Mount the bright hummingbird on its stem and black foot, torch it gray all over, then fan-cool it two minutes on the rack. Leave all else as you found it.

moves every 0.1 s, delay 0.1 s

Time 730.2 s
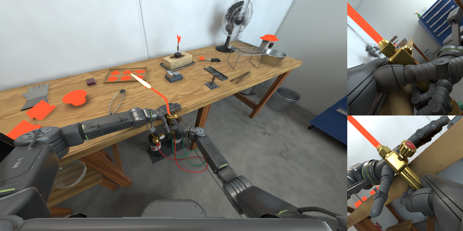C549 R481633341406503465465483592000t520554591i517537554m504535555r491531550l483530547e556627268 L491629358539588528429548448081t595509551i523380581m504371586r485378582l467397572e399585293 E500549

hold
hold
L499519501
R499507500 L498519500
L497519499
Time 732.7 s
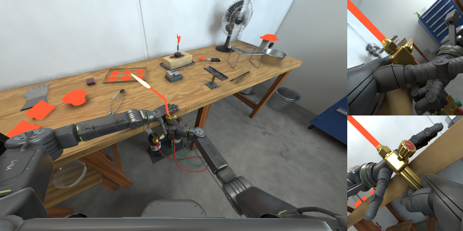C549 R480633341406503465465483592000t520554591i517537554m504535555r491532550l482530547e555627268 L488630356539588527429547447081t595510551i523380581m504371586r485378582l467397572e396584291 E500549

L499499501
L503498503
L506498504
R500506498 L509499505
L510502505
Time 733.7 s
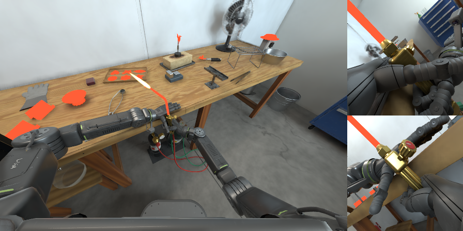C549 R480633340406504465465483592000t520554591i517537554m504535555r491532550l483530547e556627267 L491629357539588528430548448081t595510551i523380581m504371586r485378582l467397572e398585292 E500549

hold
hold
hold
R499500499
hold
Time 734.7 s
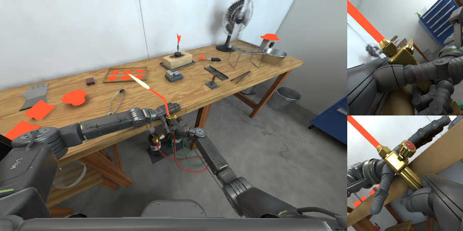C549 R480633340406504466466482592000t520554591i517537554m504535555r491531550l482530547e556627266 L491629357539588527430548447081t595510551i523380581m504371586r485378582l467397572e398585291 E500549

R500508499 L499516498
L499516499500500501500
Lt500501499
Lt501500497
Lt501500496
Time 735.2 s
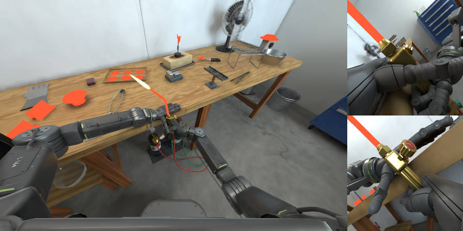C549 R480634341406505465465480591000t520554591i517537554m504535555r491532550l483530547e555627268 L491630357537589526429546447081t595510550i523380581m504371586r485378582l467397572e399584293 E500549

Lt501500496
Lt501499497
hold
hold
L499515499
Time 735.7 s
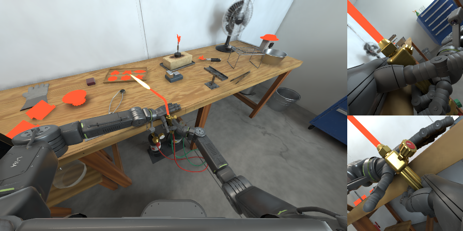C549 R480634341407505465465480591000t520554591i517537554m504535555r491532550l483530547e555627268 L491630357537589526428545447081t597509545i523380581m504371586r485378582l467397572e399584293 E500549

R499507499 L498516498
L497516498
L496516497
L495516497
L494517497
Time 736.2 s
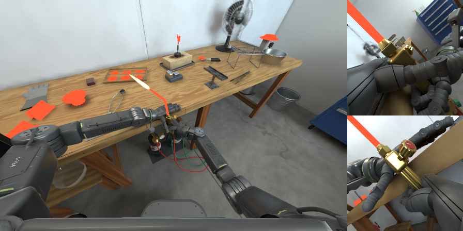C549 R480634341407505465465480591000t520554591i517537554m504535555r491532550l483530547e555627268 L490630357537589526428545447081t597508545i523380581m504371586r485378582l467397572e398584293 E500549

R499506498 L494517497
L494517497
hold
hold
R499500500500500499500 L499500500500500500500
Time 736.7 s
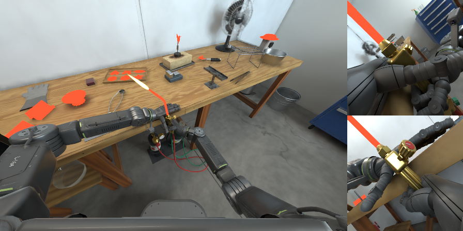C549 R479634341407506465465480591000t520554591i517537554m504535555r491532550l483530547e555627267 L490630357535590525427543446081t597508545i523380581m504371586r485378582l467397572e398583293 E500549

hold
hold
L499501500
hold
hold
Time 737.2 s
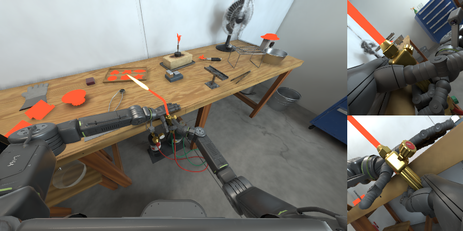C549 R480633340406507466465479591000t520554591i517537554m504535555r491531550l482530547e556627266 L490629356534591524427542446081t597508545i523380581m504371586r485378582l467397572e398582293 E500549

L498501499
L497501498
L497501497
L496501497
hold
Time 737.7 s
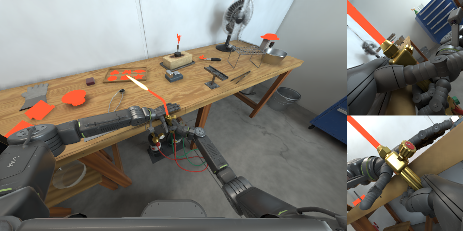C549 R480633340406506466465479591000t520554591i517537554m504535555r491531550l482530547e555627266 L489629356535590524427543446081t597508545i523380581m504371586r485378582l467397572e398582292 E500549

hold
hold
hold
R498502500 L499505499501500498500
R498503500 L500508499
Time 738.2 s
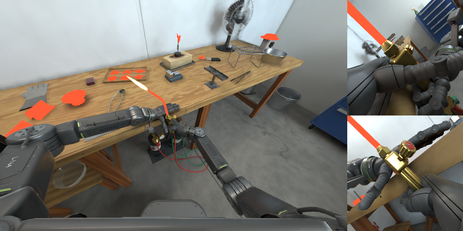C549 R480633340406507466465479591000t520554591i517537554m504535555r491531550l482530547e555627266 L489629356535590525427543446081t597508545i523380581m504371586r485378582l467397572e397582292 E500549

R498505500 L500511499501500497500
R498506499 L500514499502500497500
R499507499 L499516499
R499508500 L499518499
R499508500 L499518499501500498500
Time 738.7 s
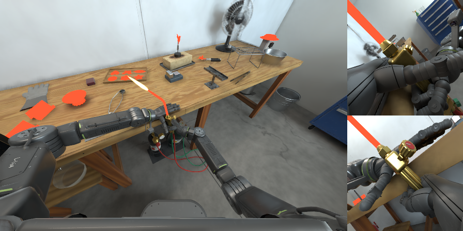C549 R480634341406507465465478591000t520554591i517537554m504535555r491531550l482530547e555627268 L490630357537589526428545447081t597508545i523380581m504371586r485378582l467397572e398583292 E500549

hold
L498518500
hold
hold
hold
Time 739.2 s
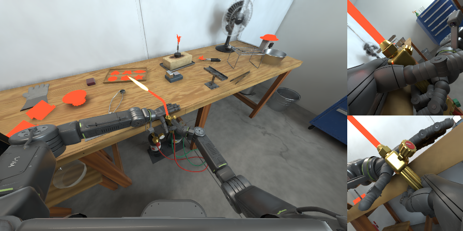C549 R479634341407508465464478591000t520554591i517537554m504535555r491532550l483530547e554627269 L490630357537589525428545447081t597508545i523380581m504371586r485378582l467397572e398583293 E500549

L497518499
L496518499
L495518499
R498507499 L494518498
L493518498
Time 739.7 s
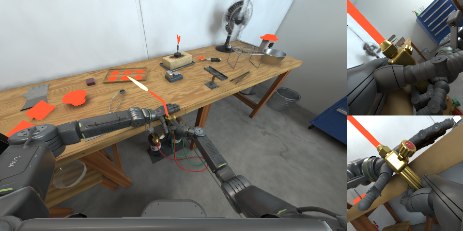C549 R479634341407508465464477591000t520554591i517537554m504535555r491532550l483530547e554627269 L489630357537589525428545447081t597508545i523380581m504371586r485378582l467397572e397583293 E500549

L493518497
L492518497
R498507499 L492518497
L491518496
hold
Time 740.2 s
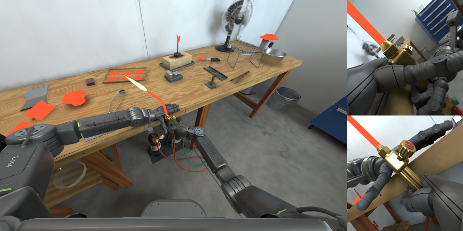C549 R479634341407508465464477590000t520554591i517537554m504535555r491532550l483530547e554627268 L488629356536590525427543447081t597508545i523380581m504371586r485378582l467397572e396582293 E500549

L492518497
R498507499
hold
hold
hold
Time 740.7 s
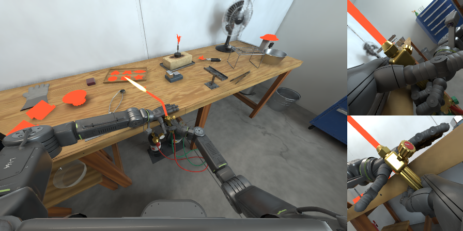C549 R479634341407509465464477590000t520554591i517537554m504535555r491532550l483530547e554627268 L487629355537590525428545447081t597508545i523380581m504371586r485378582l467397572e396582292 E500549

hold
R499507500 L495518499
hold
R500507500 L494518499
hold
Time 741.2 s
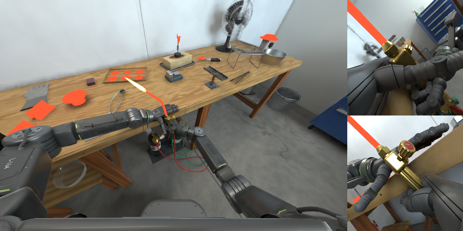C549 R479634341407509465464477590000t520554591i517537554m504535555r491532550l483530547e554627269 L487629355537589526428545447081t597508545i523380581m504371586r485378582l467397572e395582292 E500549

L498517501
hold
hold
hold
R500506500 L498512501
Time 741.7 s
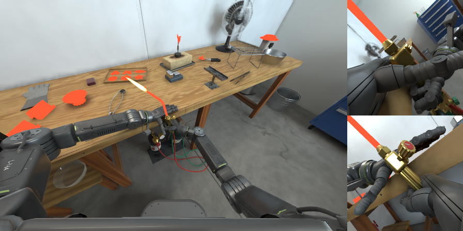C549 R479634341407509465464477590000t520554591i517537554m504535555r491532550l483530547e555627269 L487630355538589527429546448081t597508545i523380581m504371586r485378582l467397572e395583291 E500549

R500505500 L498508501
R500504500 L497504501
R500503500 L495500500
R500502500 L492496500
L490492499
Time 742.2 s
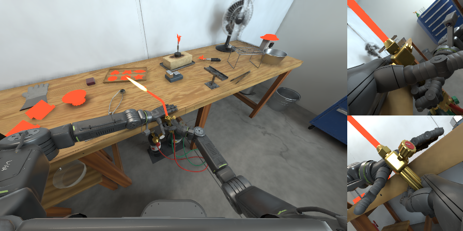C549 R479634341407508465464478591000t520554591i517537554m504535555r491532550l482530547e555627268 L486629354538589526429546447081t597508545i523380581m504371586r485378582l467397572e394583289 E500549

R500501500 L492492499
hold
hold
hold
L500500499
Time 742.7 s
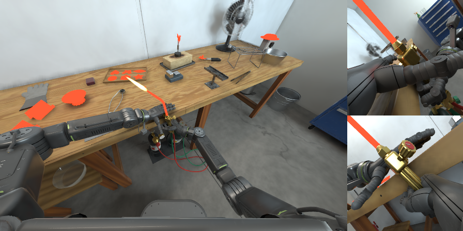C549 R479633340406507466465479591000t520554591i517537554m504535555r491531550l482530547e555627266 L483627354539588527429547447081t597508545i523380581m504371586r485378582l467397572e392580288 E500549

hold
R500499500500500499500
hold
hold
hold
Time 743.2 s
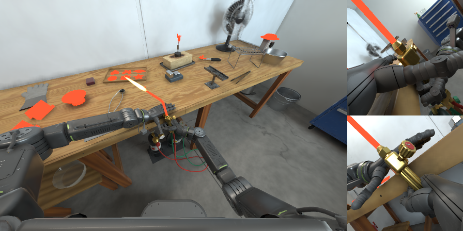C549 R479633340406508466465478591000t520554591i517537554m504535555r491531550l482530547e555627266 L483627353539588526429547447081t597508545i523380581m504371586r485378582l467397572e392580288 E500549

hold
R500497498500499500500 L504497498497504500500
R501494496 L500495500494506501500e511442527
R502493494501499501500 L502494502492507501500e527409542
R503492492502498501500 L488491508492505503500e543389542
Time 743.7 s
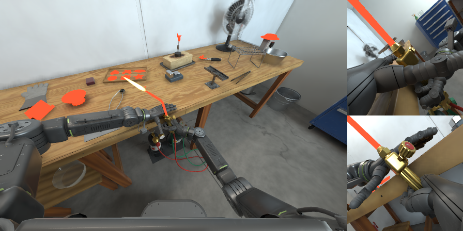C549 R480632339406507466465478591000t520554591i517537554m504535555r491531549l482530547e556628265 L485626352541589520426545449081t597508545i523380581m504371586r485378582l467397572e395568293 E500549

R504492491502498502500m501499499r501500500 L480487511493504505500e544402531
R504492490503498502500m501498498r501501500 L474485512492505506500e536426517
R505493486504497503500m501498497 L476483511489508506500e527454509
R507492481505496504500r500503498e509503491 L479484510485512506500e521473507
R509490476506496505500m500501498r499504498e514502489 L480483510483514507500e520484507
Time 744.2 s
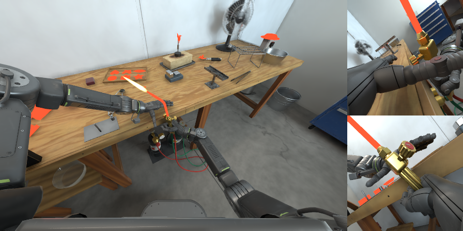C549 R481630336407505464463474589000t520554591i517537554m505532553r492531550l482530546e557628263 L479622356538592508421537451081t597508545i523380581m504371586r485378582l467397572e405543301 E500549

R510489473507495505500m500503500e515502487 L480484510481514508500e520492509
R509490474507495505500e511502487 L482486509483512508500e519497509
R508491479506496504500e507502490 L485489507486509506500e516501508
R505494486m499501501r500501499e503501493 L490493504491506504500
Re501500497
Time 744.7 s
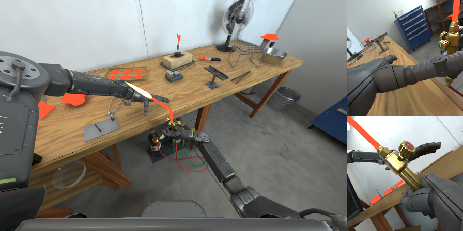C549 R484627327409503459461465585000t520554591i517537554m505534553r492531550l482530547e561629258 L472616359530594483411521459081t597508545i523380581m504371586r485378582l467397572e412539303 E500549

Rm498501501
Rr499503498
Rm500501499
Rm501501498r499504498
hold
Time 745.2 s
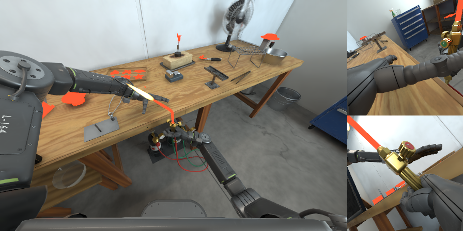C549 R485626325409502458460464584000t520554591i517537554m504534554r492531549l482530546e562630257 L471616359529594480410519460081t597508545i523380581m504371586r485378582l467397572e414539304 E500549

hold
R504498503502503499500 L492499498501499502500e495502499
R508496508503507499500 L483499497501498504500e489500495
R514494515507513497500 L471498495500498507500e481497489
R519492521509517496500 L464496491500497508500e475496486
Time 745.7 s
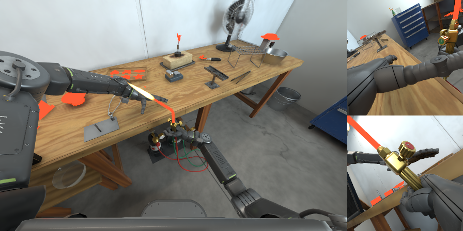C549 R486626327408503462463463585000t520554591i517537554m504534554r492531549l482530546e562630256 L468616359527594481410517459081t597508545i523380581m504371586r485378582l467397572e412539303 E500549

R523491524512520494500 L461495488499497508500e472496483
R524490525513520493500 L461494485499497508500e470496480
R525489524514520491500 L465493483499497507500e471496479
R526488523515519490500 L469492481499497506500e473496479
R527487522516519489500 L473492481499497505500e475496479
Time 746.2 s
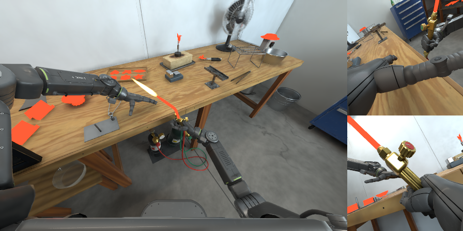C549 R494623337402515487481451585000t520554591i517537554m504534554r492531549l482530546e564630254 L454614355518596480411508456081t597508545i523380581m504371586r485378582l467397572e402537297 E500549

R528488521516518489500 L476492480498497504500e477498480
R528487521515518488500 L479492480e478499480
R528487520515517488500 L482493479498498502500e479501480
R529486519515517487500 L485493480e480502480
R529485517515517487500 L488493480499499501500e481504481
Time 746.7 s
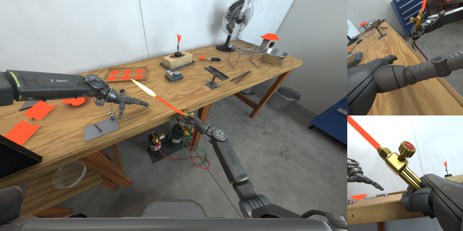C549 R505619347405529514492436577000t520554591i517537554m504534554r492531549l482530546e567630253 L445612347515597479412503452081t597508545i523380581m504371586r485378582l467397572e392536288 E500549

R530484516515517486500 L490493481500499501500e483504482
R530484516515516486500 L493494482e484504482
R530483515515516485500 L495494482e486505484
R530482514514516485500 L496494483e488504486
R530481513514516485500 L498494484499500499500e489504486
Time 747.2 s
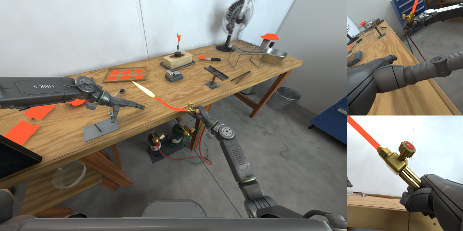C549 R516614354418540541495423564000t520554591i517537554m504534554r492531549l482530546e571629252 L441610341514597479413502451081t597508545i523380581m504371586r485378582l467397572e385537281 E500549

R530481512514515485500 L499495485e490506488
R530480512514515484500 L500495487e492506490
R530479511514515484500 L500496489500500499500e493507492
R530478510514515483500 L501496492e494505493
R529477508514515483500 Le496506496
